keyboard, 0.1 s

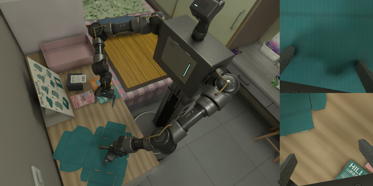R -94 1097 649, -3 94 -33, -98 3 18, 110. L -36 1210 335, -27 96 11, 38 0 93, 109. Base. Camera 1227, 11 82 57, 99 -14 0

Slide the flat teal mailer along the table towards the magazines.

L> d3 r1 w12 q4
